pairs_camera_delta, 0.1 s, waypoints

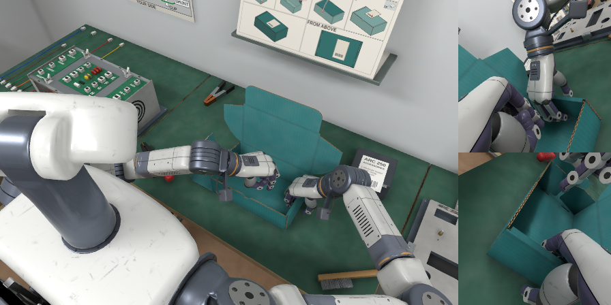R 203 161 1009, 5 65 76, -82 -40 40, 24, tips 14 28 124, 21 66 125, 4 67 126, -13 67 122, -27 69 109. L 106 92 938, 32 55 77, -92 38 11, 0, tips 21 -44 80, 18 -47 124, 6 -43 74, -10 -40 66, -22 -39 60. Base. Camera 913, -5 -64 -77

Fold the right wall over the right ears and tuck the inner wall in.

R: position x=+14 y=+7 z=-7 rotation rx=-0.1 ry=+0.0 rz=+0.0 grip=-1 thumb thumb_x=+0 thumb_y=+0 thumb_z=+0 index index_x=+0 index_y=+0 index_z=+0 middle middle_x=+0 middle_y=+0 middle_z=-1 ring ring_x=+0 ring_y=+0 ring_z=+0 little little_x=+0 little_y=+0 little_z=+0 | L: position x=-50 y=-45 z=+20 rotation rx=+0.0 ry=+4.2 rz=+11.9 thumb thumb_x=+0 thumb_y=+0 thumb_z=+0 index index_x=+0 index_y=+0 index_z=+0 middle middle_x=+0 middle_y=-1 middle_z=+0 ring ring_x=+0 ring_y=+0 ring_z=+0 little little_x=+0 little_y=+0 little_z=+1 | base forward=+0 left=-1 turn_left=+0.0
